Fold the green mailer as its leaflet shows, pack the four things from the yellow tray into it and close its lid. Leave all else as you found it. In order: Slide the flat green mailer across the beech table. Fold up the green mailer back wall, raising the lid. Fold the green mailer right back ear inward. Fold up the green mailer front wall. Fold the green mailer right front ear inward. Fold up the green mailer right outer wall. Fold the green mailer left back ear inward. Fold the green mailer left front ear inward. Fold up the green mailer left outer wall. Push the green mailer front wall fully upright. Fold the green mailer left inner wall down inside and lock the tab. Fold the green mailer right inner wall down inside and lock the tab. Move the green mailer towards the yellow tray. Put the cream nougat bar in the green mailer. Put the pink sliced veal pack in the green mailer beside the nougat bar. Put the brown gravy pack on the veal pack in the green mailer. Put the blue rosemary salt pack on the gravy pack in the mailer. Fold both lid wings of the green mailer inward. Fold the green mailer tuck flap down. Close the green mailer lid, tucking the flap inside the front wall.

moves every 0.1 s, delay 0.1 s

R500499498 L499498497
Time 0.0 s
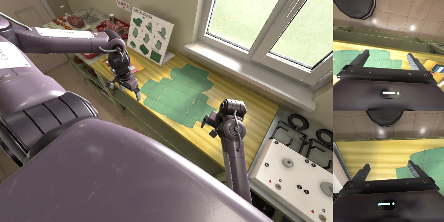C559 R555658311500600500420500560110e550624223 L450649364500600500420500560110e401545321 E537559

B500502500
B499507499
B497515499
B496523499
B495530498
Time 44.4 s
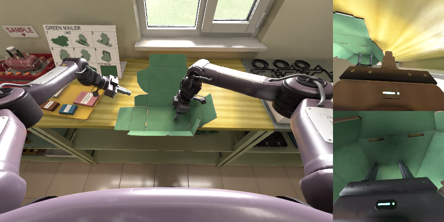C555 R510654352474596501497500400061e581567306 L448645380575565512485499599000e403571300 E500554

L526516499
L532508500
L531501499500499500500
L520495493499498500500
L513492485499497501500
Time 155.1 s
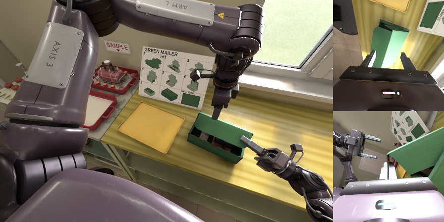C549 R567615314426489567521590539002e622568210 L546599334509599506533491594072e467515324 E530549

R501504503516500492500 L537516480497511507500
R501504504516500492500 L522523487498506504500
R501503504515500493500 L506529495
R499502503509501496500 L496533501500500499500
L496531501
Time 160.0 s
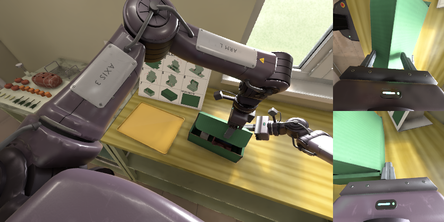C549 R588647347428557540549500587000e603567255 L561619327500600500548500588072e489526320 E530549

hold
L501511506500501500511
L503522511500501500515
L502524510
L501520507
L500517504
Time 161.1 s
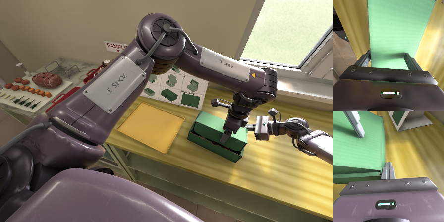C549 R588647347429557540549500587000e603567256 L563633331500600501549499587094e493534321 E530549

L496514496498500501500
L495515494498500501508
L494516492
L494515492
L494511493
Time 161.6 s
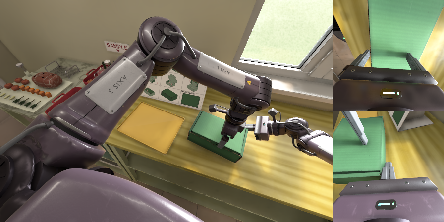C549 R587647347428557540549500587000e603567255 L561638329501600502549498587106e492536322 E530549

L494511493
L494511493
L494511493
hold
hold
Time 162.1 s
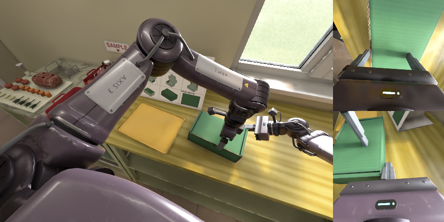C549 R588647347428557540549500587000e603567256 L562639328503600505549494587107e492536323 E530549

R512485500500500499500 L492491492494500504503
R525470500e510489492 L487472492494499504500
R528462492499500498500e515476485 L478464498497495501500
R523461481498500497500e516468482 L465469499498492501500
R520462475498500496500e516465477 L456476502499489501500e463485512
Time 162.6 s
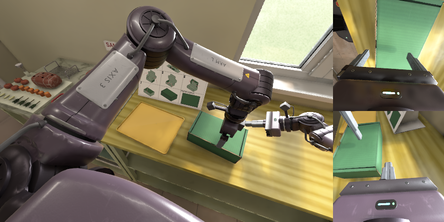C549 R596637346429558540549500587000e607560251 L556630326500600502546498589110e485530323 E530549

R516465471498500496500e514465473 L454481503499488500500e462486511
R510469466497500495500e511463470 L456482504499489500500e460489510
R504476460496500494540e509465467 L456483504499489500500
R501478457496499494540e507470463 L456482504500489500500
R498480458497499494540e505477464 L458484503500489501500
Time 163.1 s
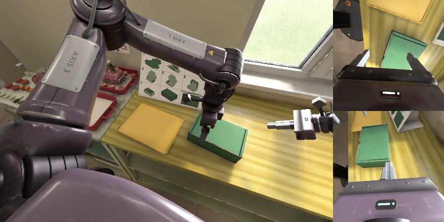C549 R604620329435566538550500587000e615538233 L533619329500600500527500596110e462523329 E530549

R497488473498499496540e502488479 L473490501500493501500
R499496490499500498540e500498497
R501501500499500500540
R501501502499500500540
R499500500499500500540
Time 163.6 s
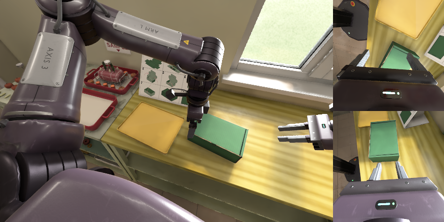C549 R604614318438570535549500587048e617531222 L522615330500600500516500599110e452522330 E530549

R497498498500500500540
R497498498500500500533
L498499499
hold
hold
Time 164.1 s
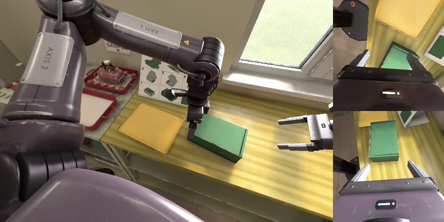C549 R604614318438571535549500587110e617531223 L522614330500600500517500599110e451522330 E530549

hold
R499500499
R499500499
hold
R499499500
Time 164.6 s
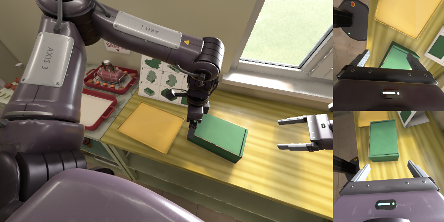C549 R604615318438571535549500587110e617531223 L522615330499600500516500599110e451522330 E530549

hold
hold
hold
hold
hold
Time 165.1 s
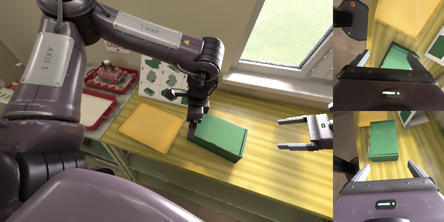C549 R604615318438571535549500587110e617531223 L522615330499600500516500599110e451522330 E530549

hold
hold
hold
hold
hold
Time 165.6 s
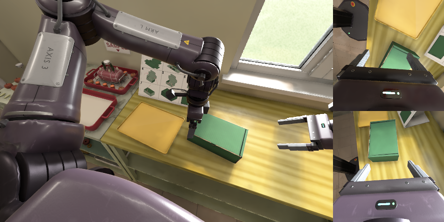C549 R604615318438571535549500587110e617531223 L522615330499600500516500599110e451522330 E530549

done
